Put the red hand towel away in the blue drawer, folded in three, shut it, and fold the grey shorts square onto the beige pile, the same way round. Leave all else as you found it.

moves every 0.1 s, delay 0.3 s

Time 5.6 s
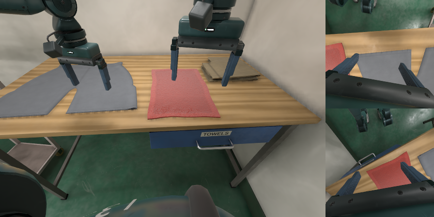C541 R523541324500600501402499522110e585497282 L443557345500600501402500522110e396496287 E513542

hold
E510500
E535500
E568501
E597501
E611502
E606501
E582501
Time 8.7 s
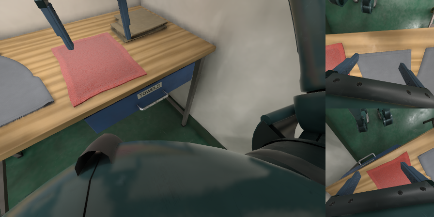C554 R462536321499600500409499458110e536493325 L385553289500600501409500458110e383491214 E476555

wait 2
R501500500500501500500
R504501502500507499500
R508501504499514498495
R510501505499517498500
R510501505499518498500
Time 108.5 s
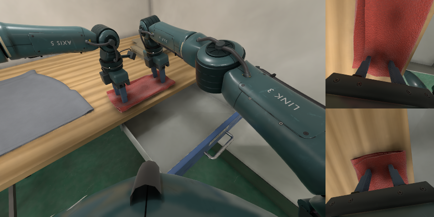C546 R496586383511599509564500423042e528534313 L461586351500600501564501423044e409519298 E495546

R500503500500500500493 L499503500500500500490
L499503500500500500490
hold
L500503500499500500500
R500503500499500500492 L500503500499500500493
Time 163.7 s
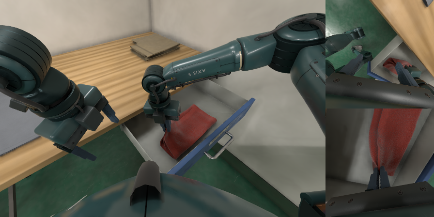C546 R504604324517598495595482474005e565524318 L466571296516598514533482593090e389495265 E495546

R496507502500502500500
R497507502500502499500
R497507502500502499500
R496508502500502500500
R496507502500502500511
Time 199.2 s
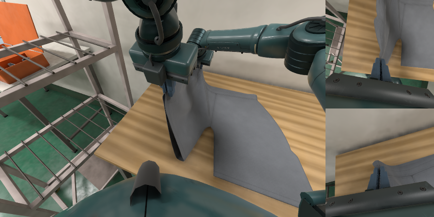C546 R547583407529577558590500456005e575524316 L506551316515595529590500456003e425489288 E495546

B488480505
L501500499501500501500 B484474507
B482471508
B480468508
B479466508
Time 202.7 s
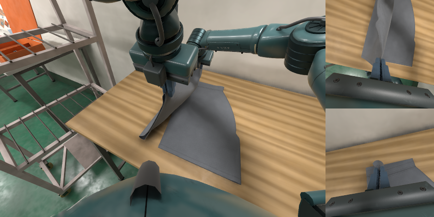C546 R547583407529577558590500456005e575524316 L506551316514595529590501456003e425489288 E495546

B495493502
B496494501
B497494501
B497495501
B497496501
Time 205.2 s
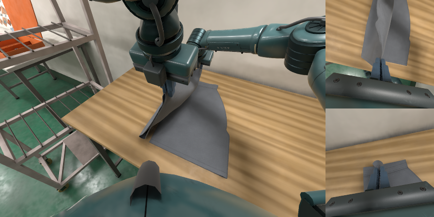C546 R547583407529576558590500456005e575524316 L506551316514595529590501456003e425489288 E495546

B497496501
B501501500
B504506499
B506509498
hold
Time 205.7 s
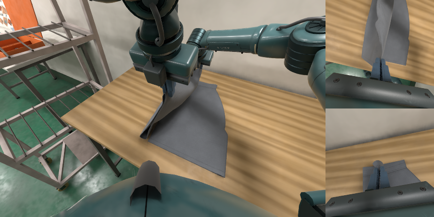C546 R547583407529577558590500456005e575524316 L506551316514595529590501456003e425489288 E495546

hold
hold
hold
hold
R500500500
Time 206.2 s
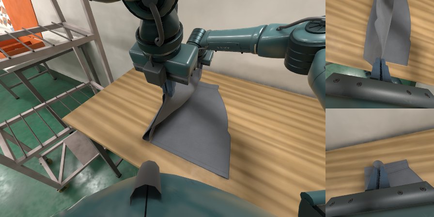C546 R547583407529577558590500456005e574524316 L506551316514595529590501456003e425489288 E495546

hold
hold
L500500500
hold
hold
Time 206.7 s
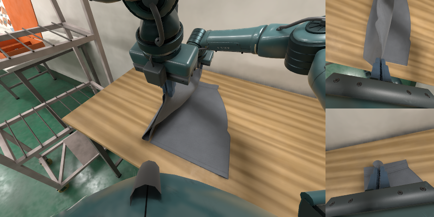C546 R547583407529577558590500456005e575524316 L506551316514595529590501456003e425489288 E495546

hold
hold
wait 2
B501501500
B502503499
B502504499
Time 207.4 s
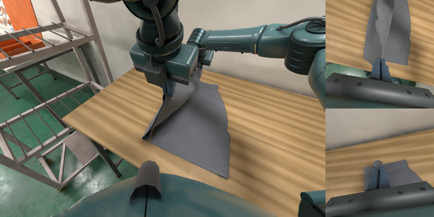C546 R547583407529577558590500456005e575524316 L506551316514595529590501456003e425489288 E495546

B502504499
B500500500
hold
hold
hold
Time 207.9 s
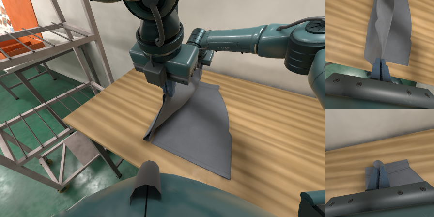C546 R547583407529576558590500456005e575524316 L506551316514595529590500456003e425489288 E495546

hold
hold
hold
hold
hold
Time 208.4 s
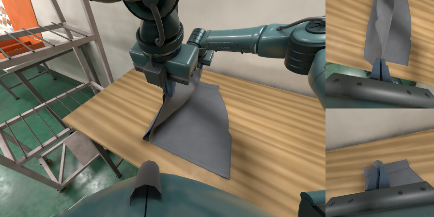C546 R547583407529577558590500456005e575524316 L506551316514595529590501456003e425489288 E495546

hold
hold
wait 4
Le498511508
Le496524517
Le496532520
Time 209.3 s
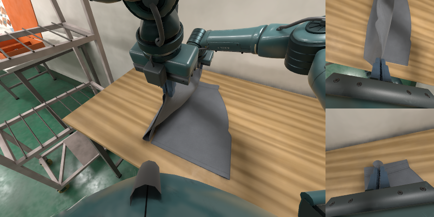C546 R547583407529577558590500456005e575524316 L506551316514595529590501456003e425489288 E495546

Le498533519
Le500534518
Le503534517
L501500500e505535516
Le507535514
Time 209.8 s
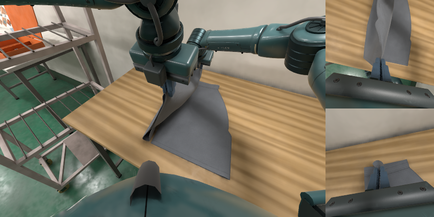C546 R547583407529576558590500456005e575524316 L506551316514595529590500456003e423505298 E495546

R504501499500500501500 L507501496501501500500e513527511
R509502497501500502500 L519503490502502500500
R514502496502501503500 L529504486503502500500
R516503495502501503500 L532504485503502500500
R514504495501500503500 L529507486502503499500
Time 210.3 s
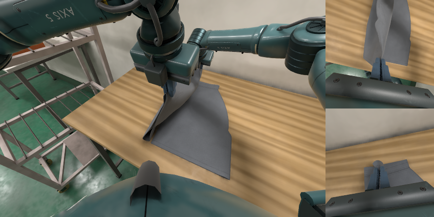C546 R548583406528577558590501456005e577524315 L508552315515594530589501455003e429519304 E495546

R511505497501500503500 L525513488502503499500
R509506498501499503500 L522517490502503500500
R509507497501499503500 L521518490502503501500
R509506497502499503500 L521518490502504500500
R509506497502499503500 L521518490502504500500
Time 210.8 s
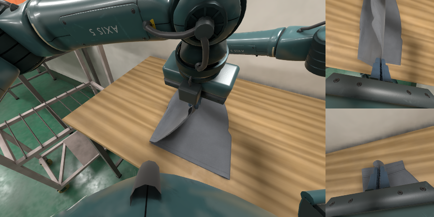C546 R555585404524576560589507455005e586524313 L523557308516593534587503451003e443519306 E495546

R509507498501500503500 L520520491502503500500
R509509498501500503500 L518524492502503501500
R508510498502500502500 L516527492502503500500
R508510498502500502500 L515528492502502500500
R508510499501500503500 L515527493502502500500
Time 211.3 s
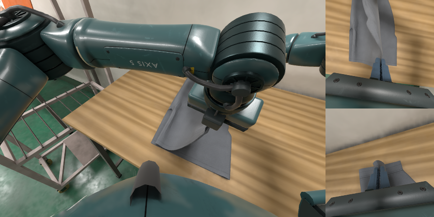C546 R560589403519576562589513457005e592526310 L535567303517592536584506446003e455522306 E495546

R508511499501500503500 L515527493502503500500
R508512498502500503500 L514529493502503500500
R507514498502500504500 L512533494502503500500
R507515499502500504500 L511535495502503500500
R507516499502500504500 L510536495502503500500
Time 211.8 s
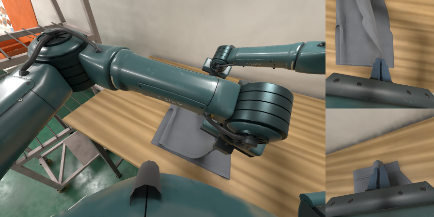C546 R564595402515575564588519457005e597529308 L543582300518590539581508442003e464529305 E495546

R506514499502500503500e504504498 L509531495
R504511499e501501499 L506523497
R502507500e501503499 L503518499
R502507500e500506501 L502517499
R502506500e500503500 L502513499
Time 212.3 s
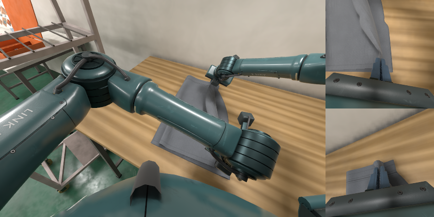C546 R568603401510574567587526458005e600532307 L549601297519589541579510439003e470537304 E495546

hold
hold
hold
hold
hold
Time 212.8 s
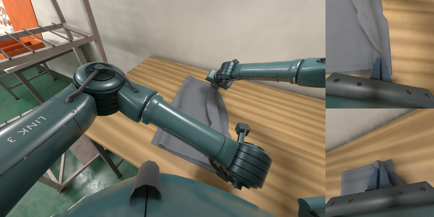C546 R569605401510574567587526458005e600534307 L550607297520589540579510439003e472540303 E495546

R498496502499500499500 L495491503499499500500
R495491503499500497500 L489483505498498500500
R493488503500500496500 L487479506498498499500
R493487503500500496500 L486478507498498499500
R490485505500501496500 L481474511498498499500
R486484507500501496500 L474469514497497500500
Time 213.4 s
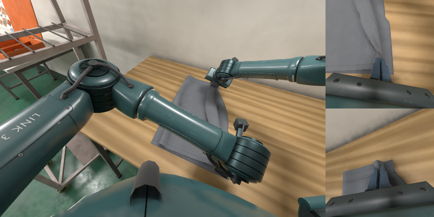C546 R567603402512574566588523458005e598533308 L546602298519590539580509441003e467537305 E495546

R484483508500500496500 L471467515497497500500
R485482508500500496500 L471467516498497500500
R485482508500500496500 L471468516498497500500
R484483508499500496500 L471468515497497500500
R484483508500501495500 L471467516497497500500
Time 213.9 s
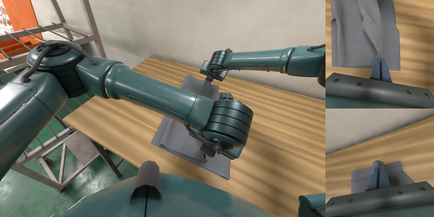C546 R561595405518573566589516457005e591529312 L534586305519591536583505444003e450529308 E495546

R484483507500501495500e479492506 L470468516498497500500
R485483507500500496500e480491505 L470469516498498500500
R485484507500500497500 L470471516498499500500
R485485508500500498500 L470472517498499500500
R485485508501500498500 L470473517497498500500
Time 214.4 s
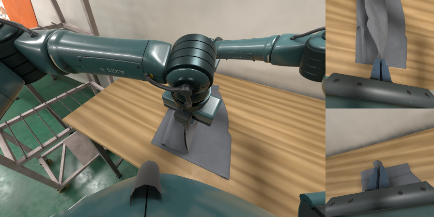C546 R551584409525571565590508457005e580525315 L516567314518593533586501449003e432522306 E495546

R485485508501500497500 L470472517
R485485507500500497500 L470472516498499500500
R485485507500500497500 L470472516497499500500
R485485508501500497500 L470472517497499500500
R485485507501500497500 L470472517498499500500
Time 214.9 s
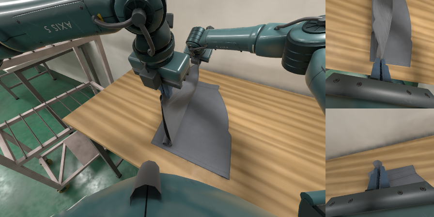C546 R543576413529570565590504457005e570524317 L500551323518594529587499451003e417518301 E495546

R486486507 L472474515498499500500
R491491504500500499500 L482484509
R497497501500500499500 L494495503
hold
L501500500
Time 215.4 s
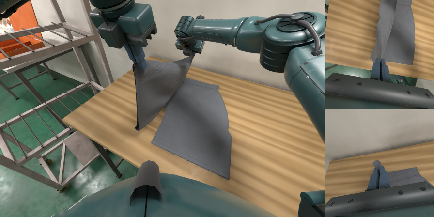C546 R536569417531568566590500457005e560523318 L485538330518595525588496452003e409515296 E495546

hold
hold
hold
hold
hold
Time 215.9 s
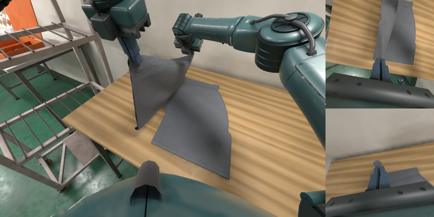C546 R536569416532568566590500457005e559523318 L485538330518595526588497452003e409515296 E495546

hold
hold
hold
hold
hold
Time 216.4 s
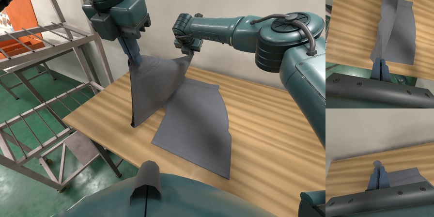C546 R536569416532568566590500457005e559523318 L485538330518595526588497452003e409515296 E495546

hold
hold
hold
hold
hold
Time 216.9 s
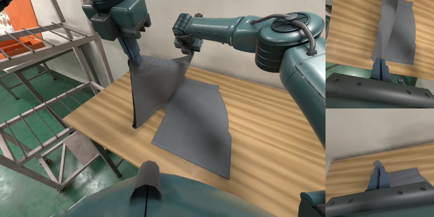C546 R536569416532568566590500457005e559523318 L485538330518595525588497452003e409515296 E495546

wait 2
R504504498500500501500 L509507495
R509508496500500502500 L518514490501500500500
R512510496500500503500 L522517488502500500500
R511510495 L521517488502500500500
R510510495500500502500 L520518488502500500500
R511510495500500503500 L520519488
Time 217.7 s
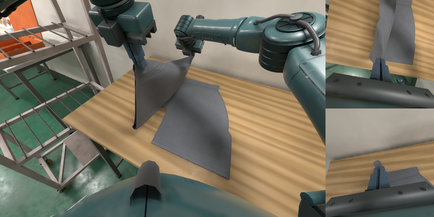C546 R538571415530569566590502457005e564523318 L490542328517595526588497452003e412516298 E495546

R511510495500500503500 L521519488501501501500
R510511495500500503500 L521519488502502501500
R511512495500500502500 L521521488502502500500
R512513494500500502500 L521523488502502499500
R511513494500500503500 L523524488
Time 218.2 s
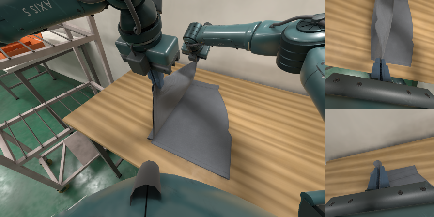C546 R544577412526570566590507457005e573524317 L503553321516594530587500451003e420518302 E495546

R512513494500500503500 L523524487502502500500
R512513494500500502500 L523524487502502500500
R512513494500500502500 L522525487502502500500
R511513494500500503500 L523524487502502500500
R512514494500500503500 L523524487502502500500
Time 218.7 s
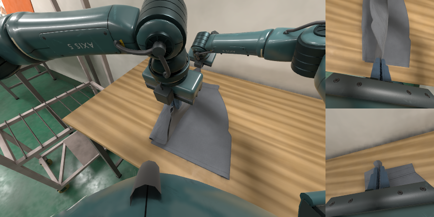C546 R551584409523571566589511457005e581526315 L515566314518593532585502448003e431522306 E495546

R512514494500499503500 L523525488502502500500
R512514494499499503500e512503496 L522526488502502500500
R512514494500500503500e511503496 L523527487502502500500
R512514494500500503500e512504495 L523527487503502500500
R513515494500500504500 L523526487503503500500
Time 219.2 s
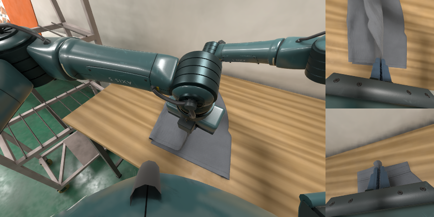C546 R557592406519573566589516457005e589528312 L527580308518592535583504445003e444528308 E495546

R512514495500500504500 L522526488502503500500
R510513495500500503500 L518523490502502500500
R508510496500500502500 L515521491501502501500
R507510496500500502500 L513519492501502501500
R507510496500500502500 L513519492502502500500
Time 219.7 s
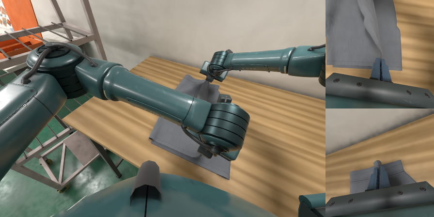C546 R563599404514574566588521457005e595531310 L538593302519590538581507442003e459534307 E495546

R507510496501500503500 L513519492502502500500
R507508497 L513518493501502501500
R505505498500500501500 L508511495
hold
hold
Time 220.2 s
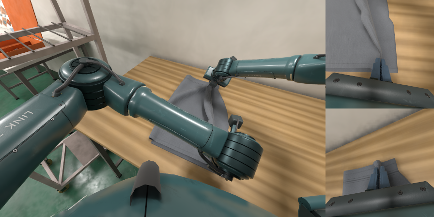C546 R567604401511574567587525458005e599534308 L546605298519589540579510439003e468540305 E495546

hold
hold
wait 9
R501499499501500502500 L506501498499500499500
R503499499502500503507 L511503495498500497510
R505499498501500501500 L510502495498500497500
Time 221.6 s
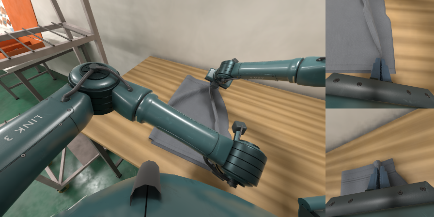C546 R568605401511574566587526458005e600534307 L547606297519589540579510439003e469540304 E495546

R505500498499499498516 L507501496498500497517
R506499497498500496500 L507500497497500496500
R508500495497500494507 L508500496497500495507e497501501
R509500494496500493500 L509499495496500495500
R510499494496500493504 L510499494495500495504
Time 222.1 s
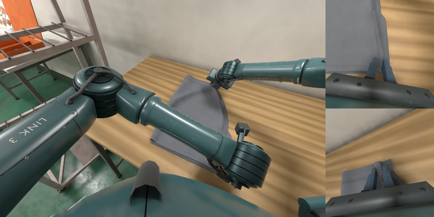C546 R570604400510574567587526458022e602534306 L551607295524590537579504439023e470543304 E495546

R511498494496500493500 L511499494495500494500
R512498494496500492500 L511499494496500494500
R512498493496500492500 L511498493496500494500
R511497494497500494500 L511496494496500495500
R509489496e507498495 L509488496
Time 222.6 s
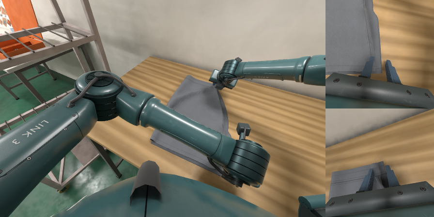C546 R576604397521576561590510457032e602532306 L557606292534589529579490439032e470545304 E495546

R505479497e509495493 L506480497
R499469500500500500500 L500470500
R496465503 L495465502
R496477502 L495477502
R498492501 L499493501
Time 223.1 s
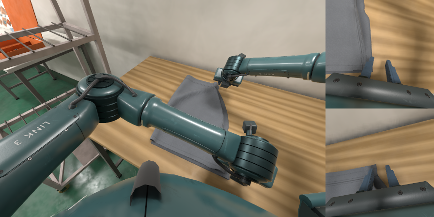C546 R579595395525577559590504457032e604528304 L561598290538589526578484440032e470543304 E495546

hold
L500500500
hold
hold
R489499493499505501504 L483499511500504501504
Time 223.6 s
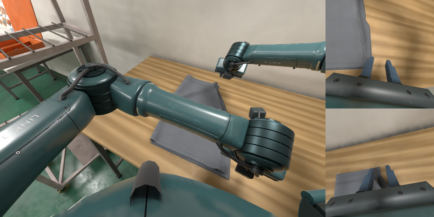C546 R578589395525577559590504457032e604526303 L560592290538589526578485440032e469540304 E495546

R477498487497510503509 L465498522501508502509
R470497485497512503500 L457496527501510501500
R472498485497512503504 L458497525501510502504
R473498484497512504500 L459497525501509502500
R473497484497512504505 L458497525501509502504
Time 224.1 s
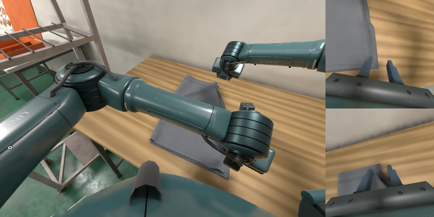C546 R571589391529579554584505446041e600525306 L548591298539589524572486432041e455539308 E495546

R472497485497512504500e481494509 L458497526501509502500
R472498485496512503504 L458497525501510503505
R473498485496511503500 L458497525501510503500
R472498484497511504504 L459498525501510502504
R472497484497512504500 L459498526501509502500
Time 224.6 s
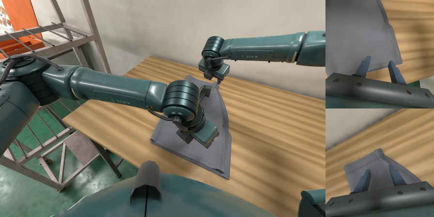C546 R556587382534584541570507429054e590523311 L525589311539590519560491420054e429538307 E495546

R472497485497512504505 L458497526501509503504
R472498485497512504500 L458497525501510503500
R473498485497511504504 L459497525501510502505e471497486
R473498485497511503500 L459497525501510502500
R473498485497512503504 L459497526501509502504
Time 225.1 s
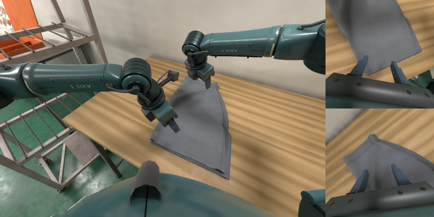C546 R542586375536588530554507416063e580523315 L504587324538591514547494412062e408537299 E495546

R472498484497512504500 L458498526501509502500
R472497485497512504505 L458497526501510503505
R473497485496512504500 L459497525501510503500
R472498485496511504504 L459497525501510502504
R473498484497511504500 L458497526501510502500
